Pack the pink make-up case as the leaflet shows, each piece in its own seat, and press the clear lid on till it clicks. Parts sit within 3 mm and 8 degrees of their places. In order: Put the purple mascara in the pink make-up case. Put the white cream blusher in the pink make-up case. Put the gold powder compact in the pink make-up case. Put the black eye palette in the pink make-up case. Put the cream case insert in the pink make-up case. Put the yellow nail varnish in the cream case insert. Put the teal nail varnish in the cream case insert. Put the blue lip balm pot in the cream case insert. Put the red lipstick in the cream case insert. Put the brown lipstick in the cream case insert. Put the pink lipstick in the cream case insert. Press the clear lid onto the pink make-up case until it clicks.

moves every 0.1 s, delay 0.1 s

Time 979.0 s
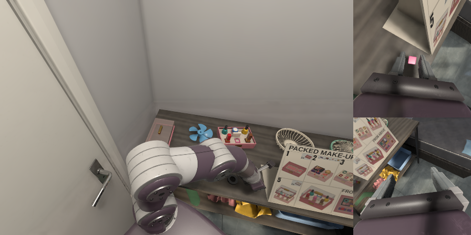C546 R626640207569564534545499411094e561543212 L600691319557582507513500401037e524594298 E542546

hold
L499499500500500500463
hold
hold
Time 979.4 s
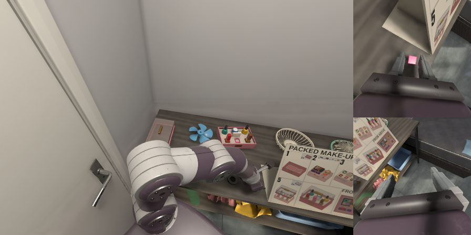C546 R626640207569564534545499411094e561543212 L600691319557582507513500401028e524594298 E542546

hold
hold
L499496500
L499491500
L500484501
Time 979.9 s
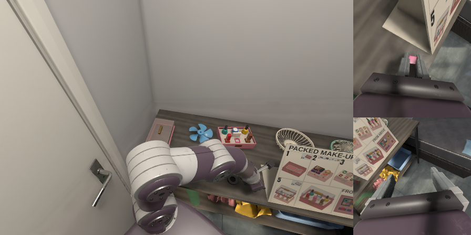C546 R626640207569564534545499411094e561543212 L600690319557582507513500401018e523592298 E542546

L500481501
L499487500
hold
hold
